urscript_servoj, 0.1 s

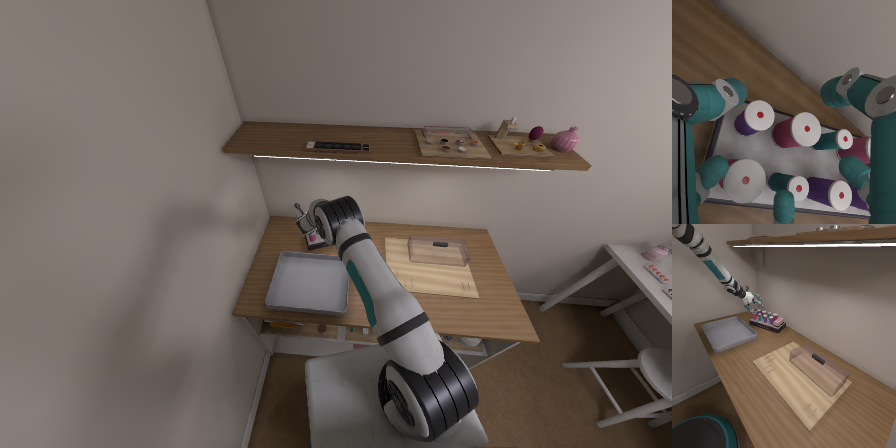R joints -15 71 70 76 -18 50, 850 136 959, 71 -12 -69, -37 -90 -23, 91, tips 0 -54 147, 51 -16 147, 31 43 147, -31 43 146, -51 -17 147. Torso joints 876. Base. Camera 23 173 1822, 67 -13 -73, -19 -98 0
servoj([-0.2631, 1.2307, 1.2279, 1.3341, -0.3115, 0.8791])
rq_move(108)
set_thumb([0.000, -0.054, 0.147])
set_index([0.051, -0.016, 0.147])
set_middle([0.031, 0.043, 0.147])
set_ring([-0.031, 0.043, 0.146])
set_little([-0.051, -0.017, 0.147])
set_torso([0.876])
set_base([0.000, 0.000, 0.0000])

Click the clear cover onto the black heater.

servoj([-0.2354, 1.1581, 1.3024, 1.2983, -0.2952, 0.8941])
rq_move(81)
set_thumb([0.000, -0.063, 0.147])
set_index([0.060, -0.019, 0.147])
set_middle([0.037, 0.051, 0.147])
set_ring([-0.037, 0.051, 0.146])
set_little([-0.061, -0.020, 0.147])
